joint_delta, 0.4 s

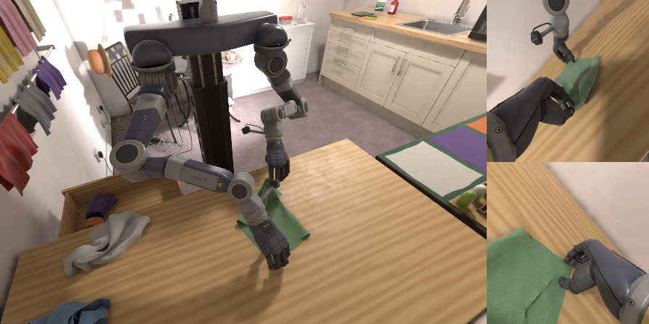R joints 23 69 -95 73 43 -49 48, 611 -46 796, 3 1 -100, 96 29 4, 32, tips 15 24 124, 21 70 125, 4 70 125, -13 70 122, -28 72 109. L joints 87 31 -129 129 -4 -67 37, 374 78 828, 20 -7 -98, -92 32 -21, 0, tips 16 -42 123, 21 -55 125, 4 -54 124, -13 -51 122, -28 -53 109. Torso joints 531. Base. Camera 872 -241 1449, -69 28 -67, 40 92 -3

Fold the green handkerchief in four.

R500497498498497503501485t501511498i500494499m500498499r500495500l500495500 L499499502500501499499500t501495498i499505498m500500500r500499500l500500500 B500500500
